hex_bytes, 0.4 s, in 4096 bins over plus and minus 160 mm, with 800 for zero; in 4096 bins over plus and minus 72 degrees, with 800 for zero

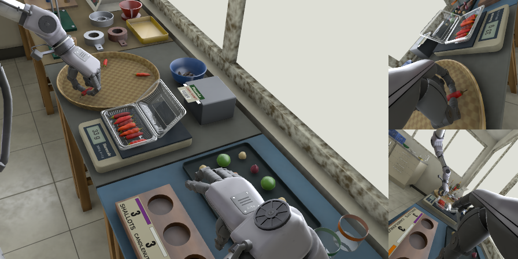R 58 545 411, -24 86 44, -40 -50 76, 96, tips 15 -12 123, 26 105 124, 5 106 125, -16 106 122, -40 102 103. L -275 671 922, 0 100 1, -97 0 23, 1, tips 15 -34 108, 22 -56 109, 5 -43 72, -11 -40 64, -27 -37 58. Base. Camera 1432, 4 65 76, 100 -6 0

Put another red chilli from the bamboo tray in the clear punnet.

8008008008008008000008008008008008008008008008008008008008008008008047FA7A8800800800FFF8067E87F88008187F78007FF7CF7FF7FF7CF7FF8007DA800800800
